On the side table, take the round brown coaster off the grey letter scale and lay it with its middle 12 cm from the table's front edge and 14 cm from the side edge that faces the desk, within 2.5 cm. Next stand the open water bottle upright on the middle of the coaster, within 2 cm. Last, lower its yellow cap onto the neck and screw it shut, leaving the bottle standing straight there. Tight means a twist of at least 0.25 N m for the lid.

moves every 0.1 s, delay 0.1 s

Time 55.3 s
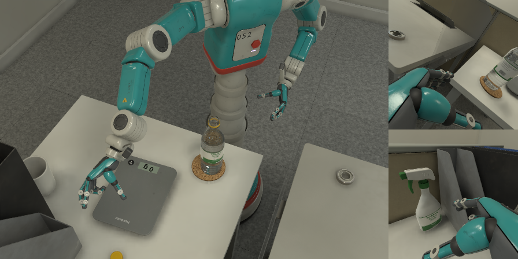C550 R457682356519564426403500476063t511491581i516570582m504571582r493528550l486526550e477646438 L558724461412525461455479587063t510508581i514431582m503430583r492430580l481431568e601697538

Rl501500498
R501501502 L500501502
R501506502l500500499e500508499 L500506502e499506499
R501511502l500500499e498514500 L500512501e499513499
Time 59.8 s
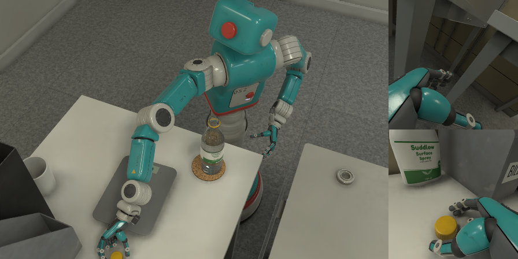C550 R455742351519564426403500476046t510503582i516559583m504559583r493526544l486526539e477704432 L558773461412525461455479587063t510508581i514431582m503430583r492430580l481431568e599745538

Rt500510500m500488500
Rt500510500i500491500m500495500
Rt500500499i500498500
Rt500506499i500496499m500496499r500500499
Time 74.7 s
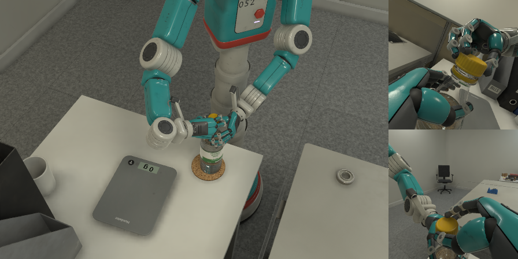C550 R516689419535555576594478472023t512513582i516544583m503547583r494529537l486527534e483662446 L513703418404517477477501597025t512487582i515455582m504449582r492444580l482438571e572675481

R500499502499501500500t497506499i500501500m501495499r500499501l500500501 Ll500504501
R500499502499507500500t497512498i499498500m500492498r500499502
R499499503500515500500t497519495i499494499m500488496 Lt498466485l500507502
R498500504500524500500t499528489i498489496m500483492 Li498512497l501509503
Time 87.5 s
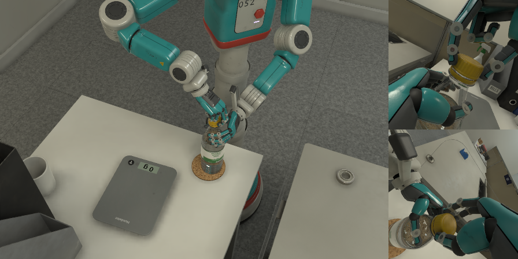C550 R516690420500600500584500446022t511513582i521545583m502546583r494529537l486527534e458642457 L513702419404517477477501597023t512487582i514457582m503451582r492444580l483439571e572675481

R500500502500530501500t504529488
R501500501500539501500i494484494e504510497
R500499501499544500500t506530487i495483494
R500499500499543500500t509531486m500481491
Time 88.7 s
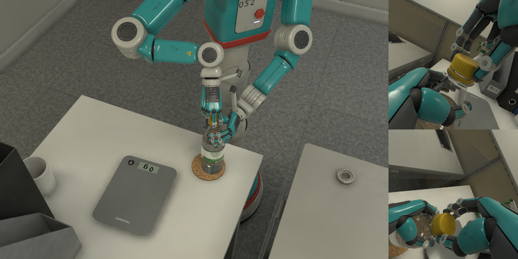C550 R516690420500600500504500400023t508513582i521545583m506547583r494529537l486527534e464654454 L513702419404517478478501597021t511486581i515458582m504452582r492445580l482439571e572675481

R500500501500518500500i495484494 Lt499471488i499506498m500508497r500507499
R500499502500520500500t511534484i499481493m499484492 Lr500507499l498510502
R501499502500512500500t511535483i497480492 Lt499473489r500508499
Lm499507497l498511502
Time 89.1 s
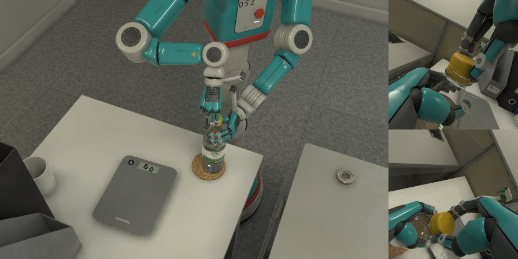C550 R516690420500600500486500401023t510513582i514547583m505545582r494529537l486527534e468657453 L513702419404517478478501598017t512484581i514459581m504454581r492446580l483439570e572675481

Rt509536480i502479492m500486493 Lt498476491
Rt505529483m500494497 Lt496482494i500504499m499505498l499507502
Rt499527484i503481493m500496500 Lt499482493i500507498m500504500r500504500l501509502
Rt497520489i502486495m500498502 Lt498485494i500507498m500503500
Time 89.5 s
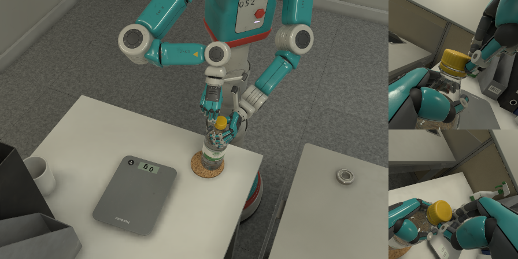C550 R516690420500600500483500401000t517527579i511539581m503530575r494529537l486527534e468658453 L514702418404517478478501597012t514477579i514456581m503454581r492447580l480439570e573675481

Rt497510496i502494499m501501503 Lt496488496i500507499l503507502
R502498500t496505498i500496499m500503503 Lt496493498i500504499m500502499r500503500l502505502
R501490500t495498501i499502501m501508504r500499501l500500501 L495500504t498498500i500501500m500501500r500501500l500502501
R500481501500497500500t493484504i501514503m501520505r500498504l501498502 L495499504t500501500i500499500m500499500r500499500l499500500
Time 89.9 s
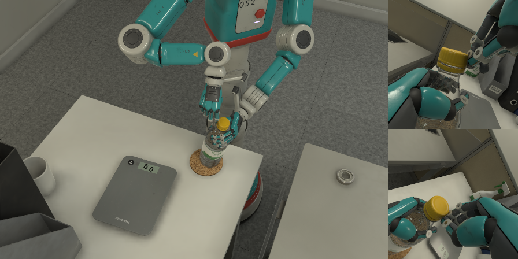C550 R516690420499600500482500402000t517531578i515533580m503530578r494529537l486527534e468658453 L515703418404517478477500597012t517476579i514455581m503454582r493447580l480439570e573675481

R500480502500487500500t493475504i501524502m501524504r500499504l500499503 Lt499503500i500497500m500497500r500497500l499498500
R500485504500476500500t495477503i501524501m500521502 L499498504t499504500i500495500m500495500r500495500l500497500
R500491506500467500500i500514500m500512500r500500501l500500502 L501498505t496520502i500482501m500483500r500484500l501493497
R500496506500462500500i500505500r500499503l500500503 L501498506500501500500t493527501m500483500r499487500l501494496
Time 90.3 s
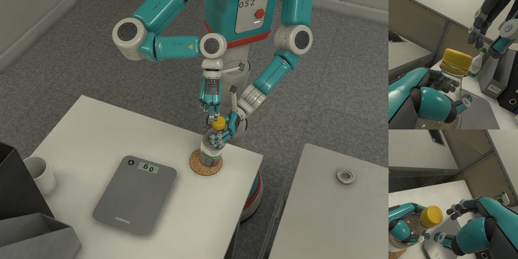C550 R515684420500600500500500400035t510509582i516554583m504553583r494527541l486526537e464652453 L513702419404517478477500597020t518481580i514451581m503451582r493444581l479435570e572675481

R501499506500460500500r500499502l501500502 L501499506t491527498m500488500r499494499l502495497
R501500506500461500500t500499500 L501499506500501500500t493516497i500496500m500495500l501500500
R500499506500461500500 L501499506t495508497r500502500l501503502
R500499506500460500500 L501498506500501500500t497502499r500501500
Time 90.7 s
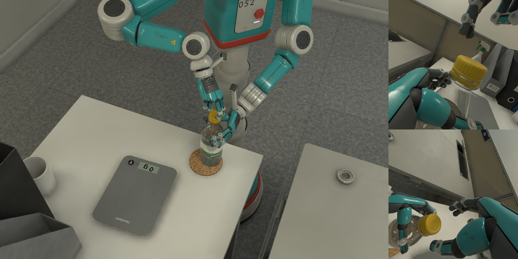C550 R515683422499600500553501415046t509503582i516559583m504559583r494526543l486526539e457640458 L513702421404517479478500598063t510511580i514435583m503435582r492433580l482430567e574676483

R500499506500460499500 L500499506t498499500
R500500506500460499500 L500499506499501501500t499496502
R500500506499460500500 L501499506t501495502
R501499506499462500500 L501498505500501500500t502493503
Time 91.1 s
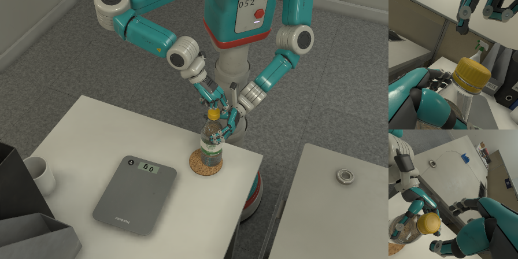C550 R515683424499600500590501457046t510503582i516559583m504559583r494526543l486526539e456636459 L513702422404517480480500598063t507512579i514435583m503434582r492434580l482433569e575677484

R502499506500469499500 L500498506t502493502
R501499505500477499500 L500499506500501500500t502494502
R501499504500487500500
Lt501497501
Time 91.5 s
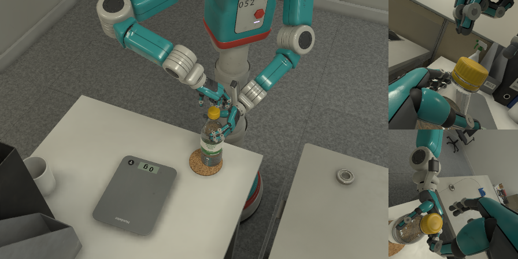C550 R515683425501600500600499500046t510503582i516559583m504559583r494526543l486526539e457640457 L513702424403517481481500598060t509505582i514435583m503434582r492434580l482434569e576678486

hold
Lt501499500
hold
hold
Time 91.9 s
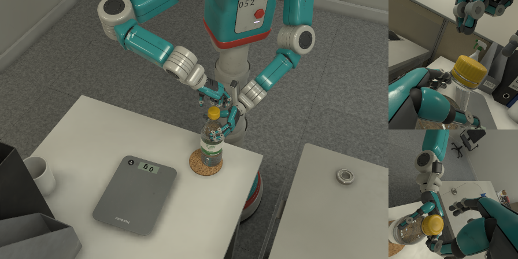C550 R515683426500600500600500504046t510503582i516559583m504559583r494526543l486526539e458641457 L513702424403517481481500598058t510503583i514435583m503434582r492434580l482434569e576678485

hold
hold
Lt500501500
hold
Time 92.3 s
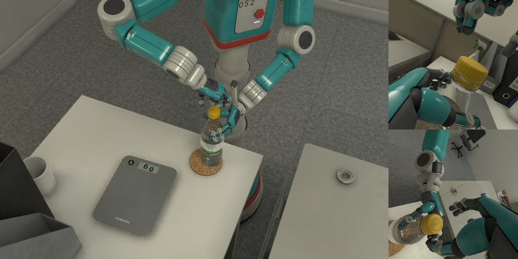C550 R515683426500600500600500504046t510503582i516559583m504559583r494526543l486526539e458641457 L513702424403517481481500598058t510503582i514435583m503434582r492434580l482434569e576678485

Lt500501500
hold
hold
R501502502 L500499502t500489500i500512500m500512500r500512500l500509503
R501505502 L500499503l500510503
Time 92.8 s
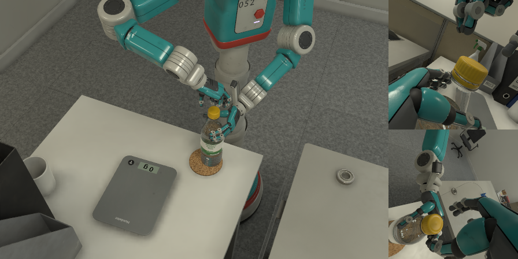C550 R515683426500600500600500504046t510503582i516559583m504559583r494526543l486526539e458640457 L513702424403517481481500598060t510504582i514435583m503434582r492434580l482434569e576678485

R501506503 Lt500496500i500511500m500512500r500511500l500509502
R501506503 L501499503t500506500i500508500m500508500r500508500l500502501
R502505503 L501499504t500496500i499501500m500499500r500503500l500503501
R502505502 Lt500485499i499502499m500499499
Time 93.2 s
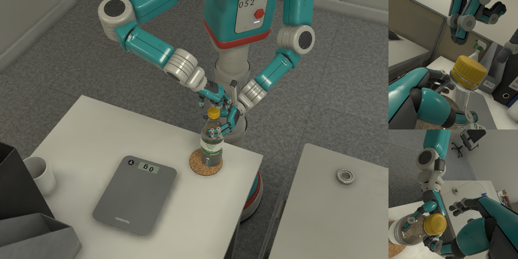C550 R515685426500600500600500504046t510503582i516559583m504559583r494526543l486526539e458641457 L513702425403517481481500598041t510500583i514448583m503448583r492447581l482442572e576678486

R502505503 L501499504t501478498i500504499m500500499r500503499l499502501
R501505503 Lr500503499
R501505503 Lt500482497i500508499m500507500r500503499
R502506502 L501500503t500483497i500508499m500507500r500502500l500504501
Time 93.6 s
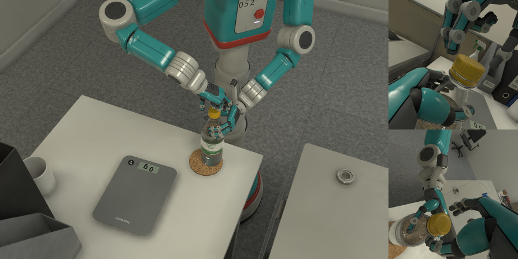C550 R516688427500600500600500504046t510503582i516559583m504559583r494526543l486526539e458643457 L513702425403517481481501598029t511490582i514453582m503449582r492445580l482438571e576679487

R502505502 Ll500501500
R502504502 L501500503t500484496i500504499l500505502
R501503502 L501501503l499506502
L501503503t499486497
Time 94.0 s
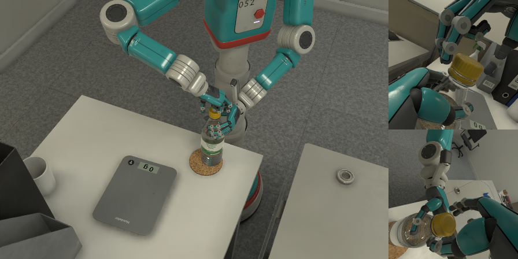C550 R516690427500600500600500504046t510503582i516559583m504559583r494526543l486526539e459644457 L513702426403517481481501598024t512488582i514456582m503451583r492444581l482437570e576679487

Ll499501500
Lm500505498l499506502
Ll498507502
hold
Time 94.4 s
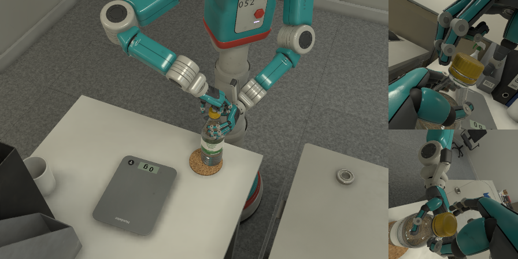C550 R516690427500600500600500504046t510503582i516559583m504559583r494526543l486526539e459644457 L513703426403517481481501598024t513488582i514456582m503451583r492444581l483437570e576679487

hold
Lt499476492i499509497m499508498r500505499
Lt500468486i499514495m499510497r500506499l498507502
Lt500468485i499514494m500511496r500507499
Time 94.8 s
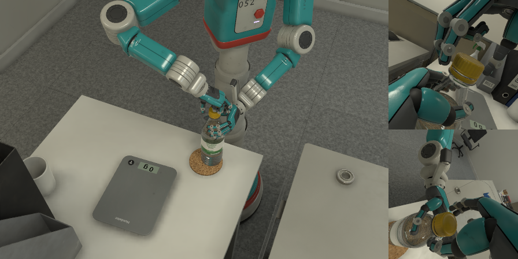C550 R516690427500600500600500504046t510503582i516559583m504559583r494526543l486526539e459644457 L513703426403517481481501598023t513487582i514457582m503451582r492444580l483438571e576679487

L501502502t500467485i499516494m500513496r500507499l498508502
Lt500469486r500508499
Lm500513495l498509502
Lt499471488i499513495m500512496r500507499
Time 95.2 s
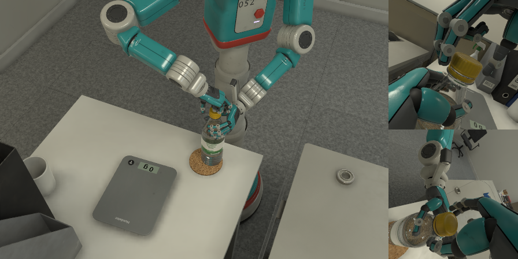C550 R516690427500600500600500504046t510503582i516559583m504559583r494526543l486526539e459644456 L513703426403517481481501598020t513485581i514458581m503452583r492445580l482438570e576679487

Lt498474490i499511496m500511496
Lt497476492i499510497m500510497r500506499
Lt497476492m500509497
Lt497477493i499509497
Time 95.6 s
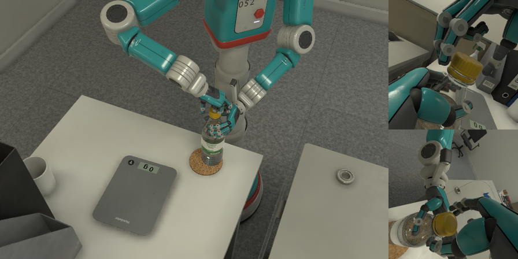C550 R516690427500600500600500504046t510503582i516559583m504559583r494526543l486526539e459644456 L513703426403517481481501598021t513486581i514458582m503453583r492445580l482439571e576679487

Lr500505500
hold
Lt497475492
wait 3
Lt497473490i499510496m500510496
